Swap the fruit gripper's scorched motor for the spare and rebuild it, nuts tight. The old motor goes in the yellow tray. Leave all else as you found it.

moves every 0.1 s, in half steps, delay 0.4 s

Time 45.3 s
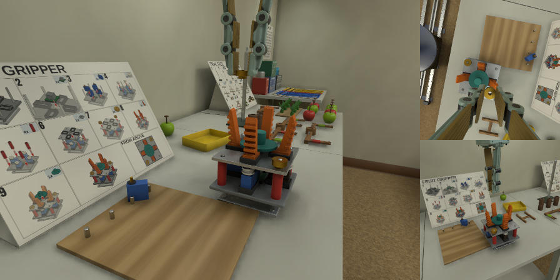C518 R512501365500600501412500548024e590338323

R486572435499576502500
R487584446499576502500
R489588453499576502500
R492596465498580503500
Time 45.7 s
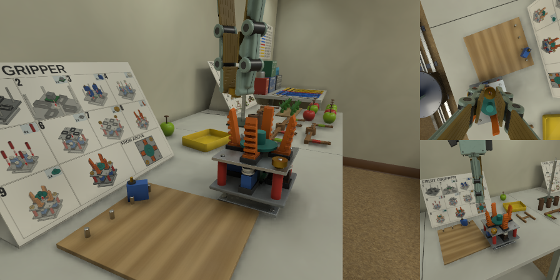C518 R508510348501600501448500586024e583341316

R494602475499582502500
R497608485500572503500
R497614490500556503500
R499604494500536503500
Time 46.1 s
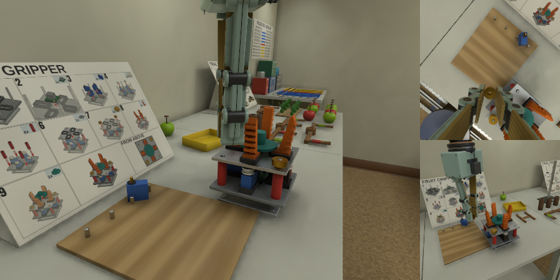C518 R506529338501600500502500600024e572350314

R500586497500516503500
R500558500
R502536501
R502516501
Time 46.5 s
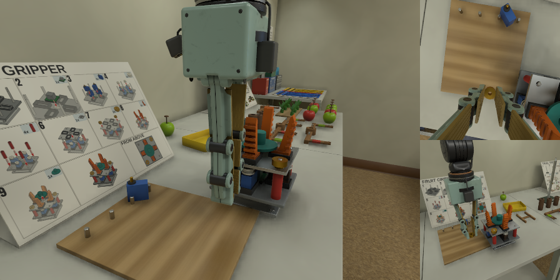C518 R505551336501600500543500590024e560364317

R500506500
hold
hold
R500500500
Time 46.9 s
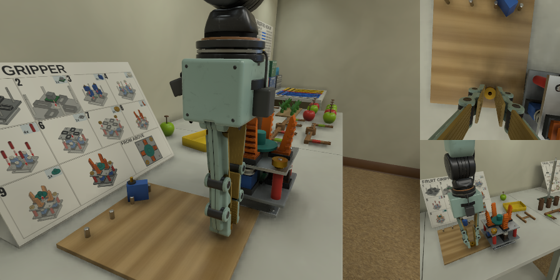C518 R506560335500600500544500590024e556370318

hold
hold
hold
R500500500500500500510
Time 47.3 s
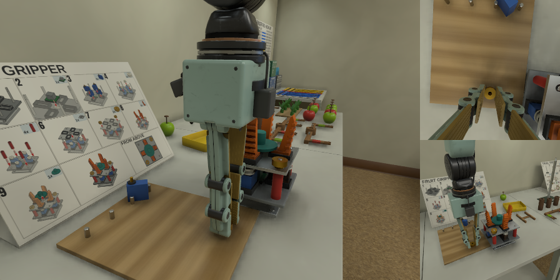C518 R505560335500600500544500590024e556370318

hold
hold
hold
hold
hold
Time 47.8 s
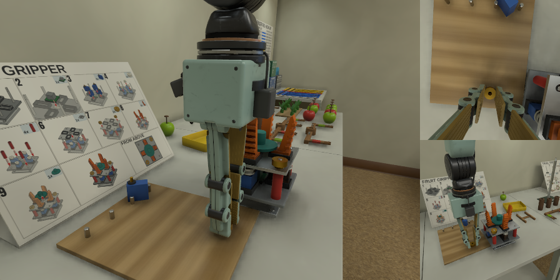C518 R505560335500600500544500590024e556370318

R500496500
R500486500
R500468500500506500500
R500446500500520500500
R502426501500538500500
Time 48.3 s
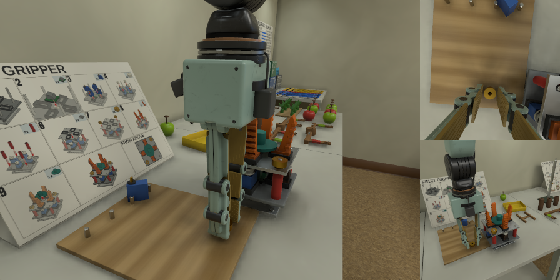C518 R505560335500600500544500590034e556370318

R505418504500562500500
R508418506500578500500
R512420507498586499500
R517422508498586499500
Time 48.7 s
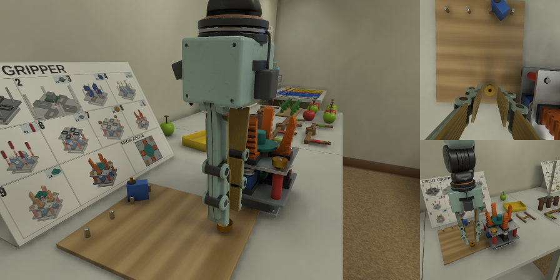C518 R506550335500600500556500583034e561362316

R521422512498586499500
R524424514500586497500
R530426517498586496500
R536432519500588497500
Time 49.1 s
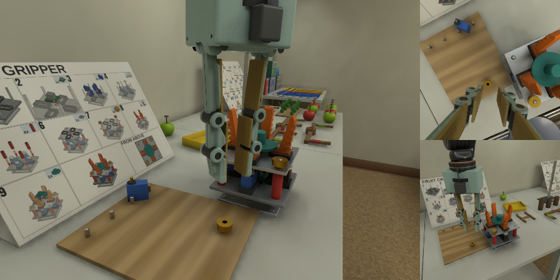C518 R508533337499600500593501537034e571350314

R545438523498588499500
R553452527498586499500
R558480533500586497500
R556514532500584497500
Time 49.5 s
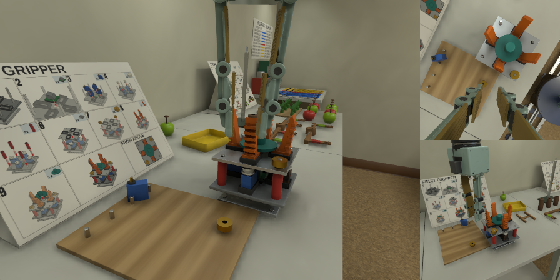C518 R514517340499600500597501476034e583340314

R541548525500582497500
R527570514500570497500
R512580507500546497500
R506572502501522498500
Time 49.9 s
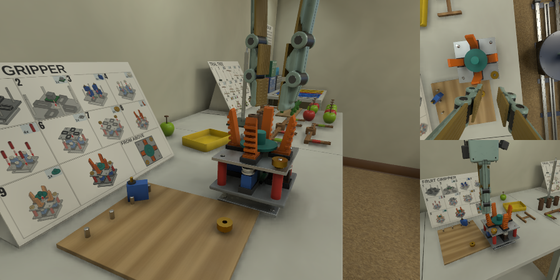C518 R525512346499600500564501424034e592334316

R502554501
R500534500
R500514500502500501500
R500504500
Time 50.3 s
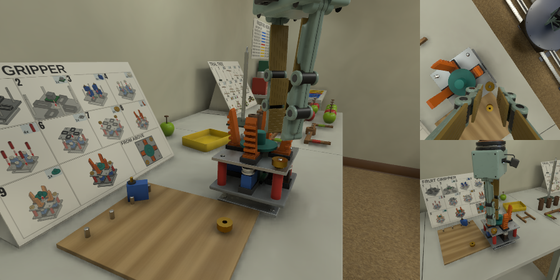C518 R529527349500600499533499406034e584342322

hold
hold
R500510500
R503522500
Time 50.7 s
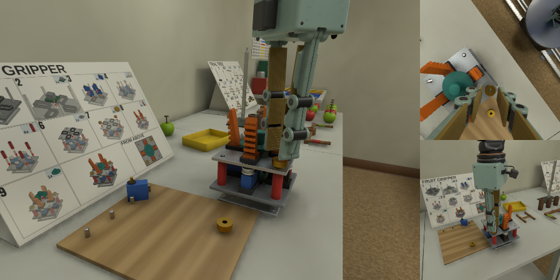C518 R529532348500600500532500405034e581345323

R502528501
R502522501
R500512500
hold
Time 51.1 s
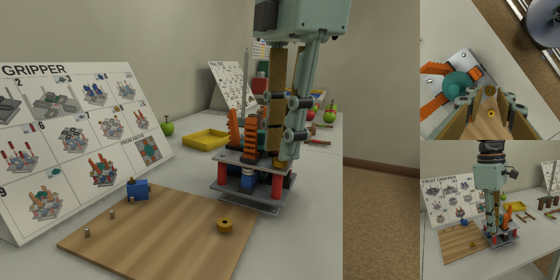C518 R529534348500600500532500405034e580346324

hold
hold
R500500500500500500466
hold
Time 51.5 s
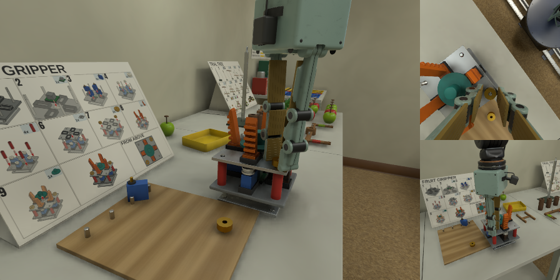C518 R529537349500600500532500405034e578348325

hold
hold
hold
hold
R500500500500482500500
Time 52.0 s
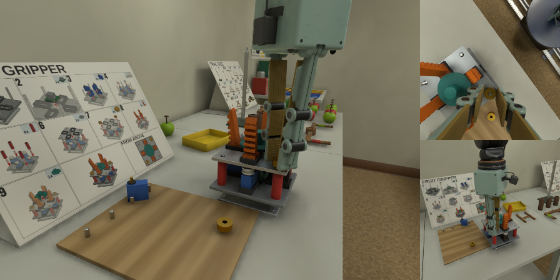C518 R529537348500600500532500405026e579348325

R500500500500450500500
R500500500500426500500
R500500500500416500500
R500500500500416500500
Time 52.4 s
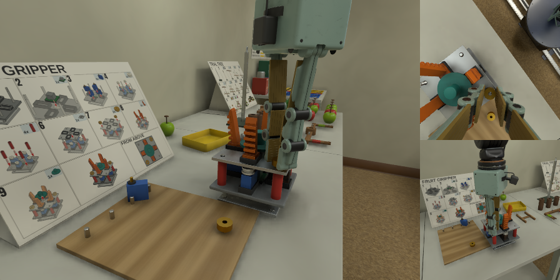C518 R529537348500600500536500407025e579348325

R500500500500416500500
R500500500500418500500
R500500500500418500500
R500500500500416500500
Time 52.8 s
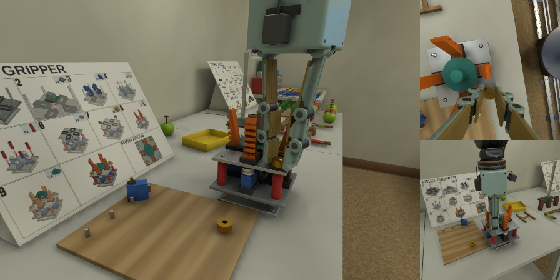C518 R529537349500600500581500441025e579348325

R500500500500416500500
R500500500500416500500
R500500500500418500500
R501500498500418500500
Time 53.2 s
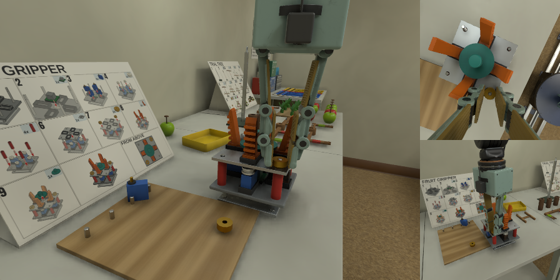C518 R529537349500600500600500497025e579348325

R503500500500416500500
R503500500500416500500
R503500500500416500500
R503500500500418500500
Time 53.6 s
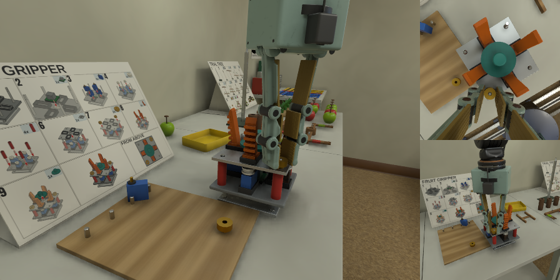C518 R529537349500600500584500554025e579348325

R503500500500418500500
R503500500500416500500
R502500501500416500500
R502500501501416498500
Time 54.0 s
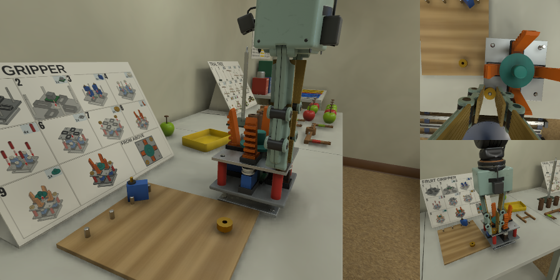C518 R529537348500600500538500592025e579348325

R502500501501418498500
R502500501500418500500
R502500501500416500500
R502500501500416500500
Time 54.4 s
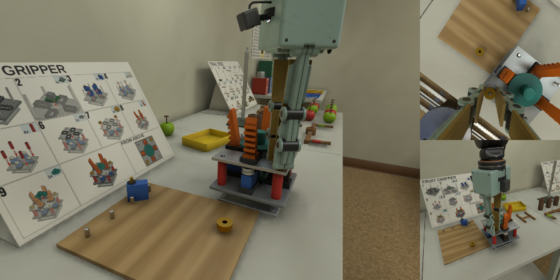C518 R529537348500600500479500598025e579348325

R502500501501418498500
R502500501500418500500
R502500501500416500500
R502500501503416500500
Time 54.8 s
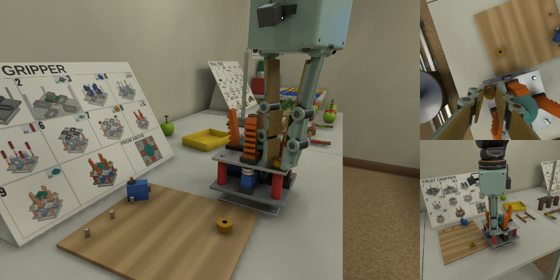C518 R529537348500600500427500568025e579348325

R502500501503416500500
R502500501500418500500
R502500501497418500500
R500500503500418500500
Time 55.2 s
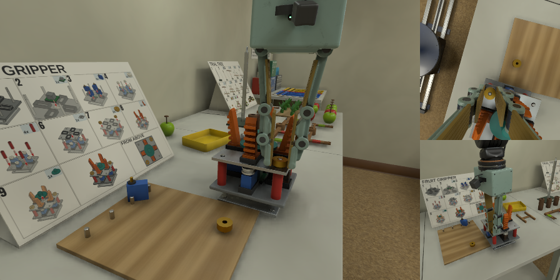C518 R529537348500600500401500515025e579348325

R500500503503418500500
R500500503503440500500
R500500503498474499500
R500500500500496500500
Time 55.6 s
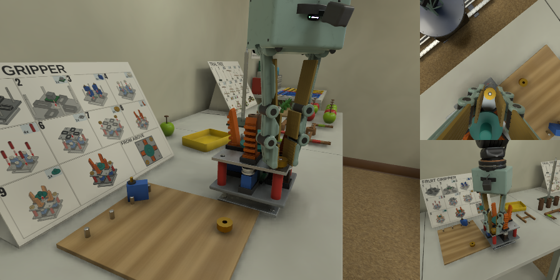C518 R529537348500600499410500456025e579348325

hold
R502500501500502500510
R500500503500504500505
R500500503500508500500
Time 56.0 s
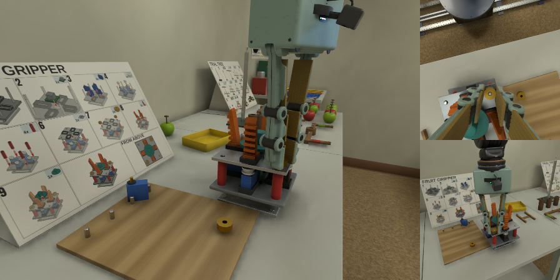C518 R529537348500600500425500434025e579348325

R500500500503522502500
R500500497506540502500
R501500496507550503500
R500500497509552505500
R500500500506560505500
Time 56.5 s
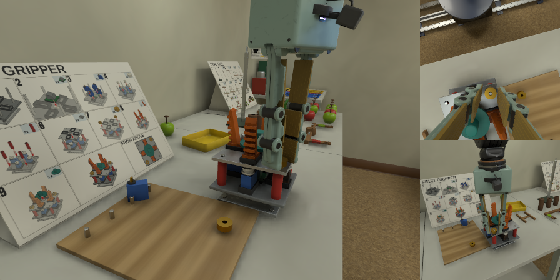C518 R529537349500600500423500437032e579347325

R500500500503572505500
R500502500499582504500
R501500498499584504500
R500498500499586504500
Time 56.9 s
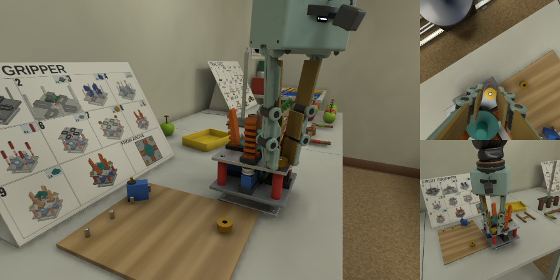C518 R529537348498600505405500468031e579346322

R500500500498586506500
R500500500498586506500
R502500501498586506500
R500500500498586506500
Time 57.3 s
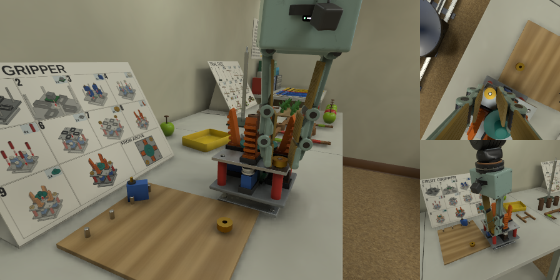C518 R529537348498600507403496525031e578346321

R500500500498586506500
R500500500498586506500
R500500500499586504500
R500500500498586506500
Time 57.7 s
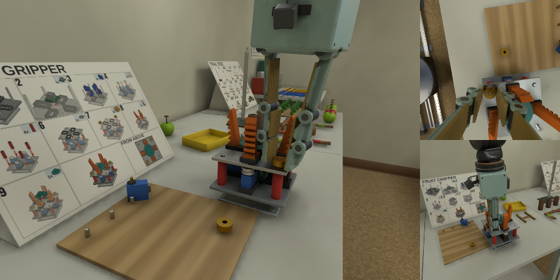C518 R529537348498600507436493577031e579346321

R498502499498586506500
R500500500498584506500
R500500500498584506500
R502500501498586506500
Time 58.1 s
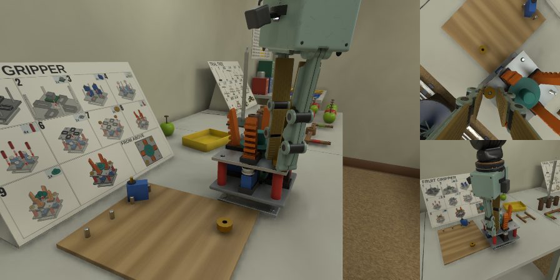C518 R529537348498600507494493600031e579346321

R502500501498586506500
R500500500498586506500
R500500500498586506500
R500500497498586506500
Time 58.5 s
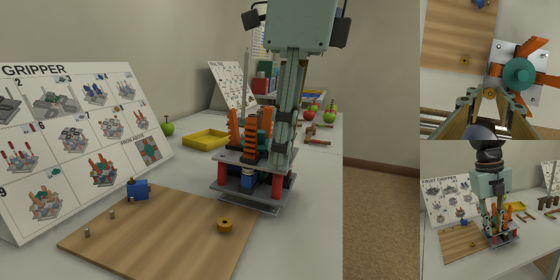C518 R529537348497600507553496585031e579346321

R498500499498586506500
R500500500498584506500
R502500501496584505500
R500500500496584505500
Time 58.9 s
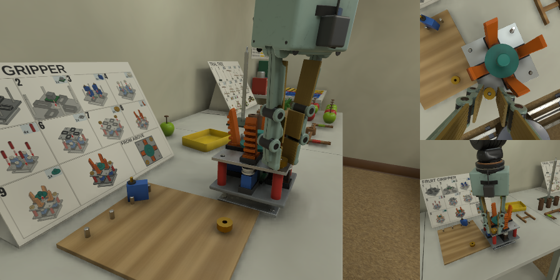C518 R529537348497600507593500538031e579346321

R500500500498584506500
R500500500499584504500
R500500500499584504500
R498500499498586506500
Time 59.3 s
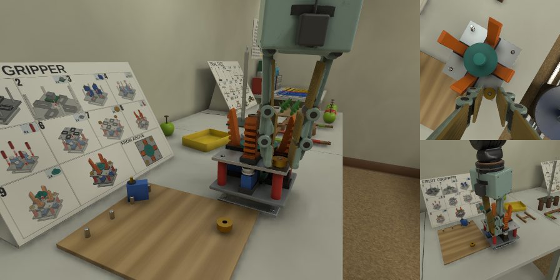C518 R529537348498600506597504477031e579346322

R500500500498586506500
R502500501496590505500
R500500503490598500500
R499500502486584499500
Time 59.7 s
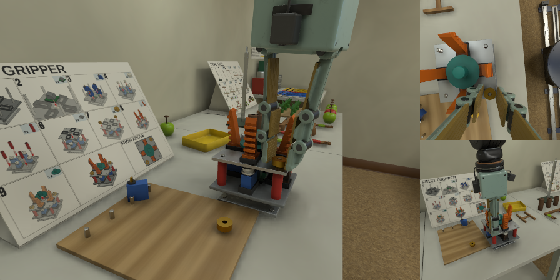C518 R529537348498600507566506425031e578346321

R497500500490546500500
hold
R500500500500500500500
hold
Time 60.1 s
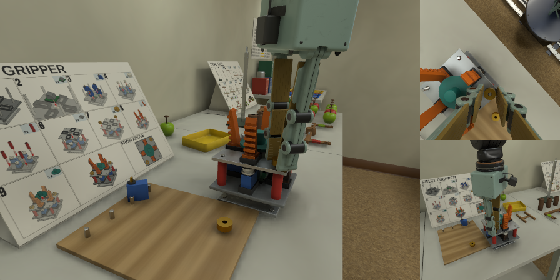C518 R530537348500600503505503400031e579347324

hold
R500500500500496500469
R499500502500486500500
R499500502500460500500
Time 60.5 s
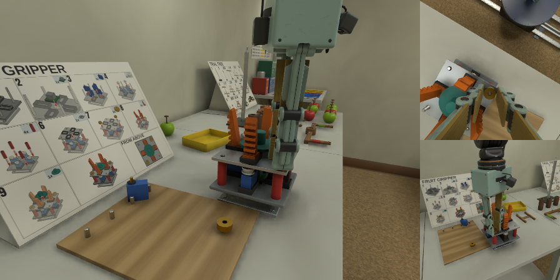C518 R529537348500600500493500400031e579348325

R500498500500434500500
R500498500500418500500
R500498500500414500500
R500498503500414500500
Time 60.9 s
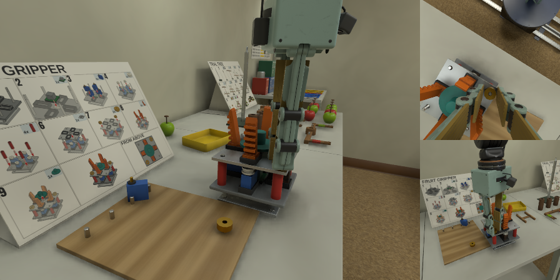C518 R529537348500600500500500400026e578348325

R500498503500416500500
R502498501500416500500
R500498500500416500500
R500498500500416500500
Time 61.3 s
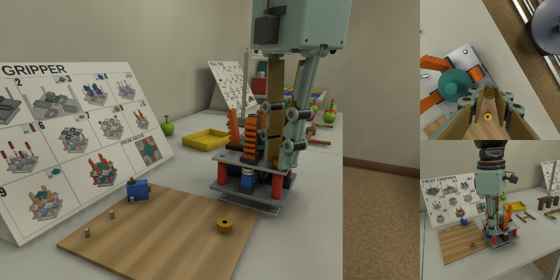C518 R529537348500600500555500417025e579348325

R502498501500416500500
R502498501500414500500
R502498501500414500500
R500498500500414500500
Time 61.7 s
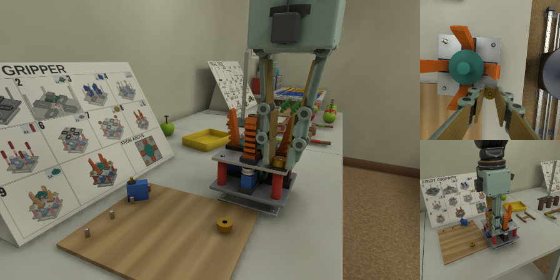C518 R529537348500600500593500463025e579348325

R502498501500414500500
R502498501500414500500
R502498501500414500500
R502498501500414500500
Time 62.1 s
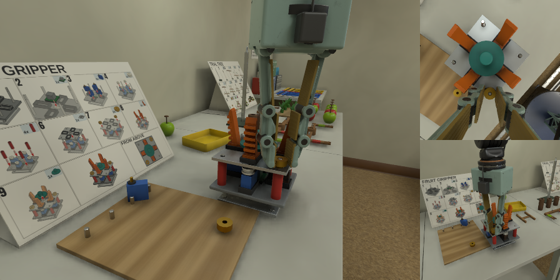C518 R529537348500600500597500524025e579348325

R502498501500414500500
R502498501500414500500
R502498501500414500500
R502498501500414500500
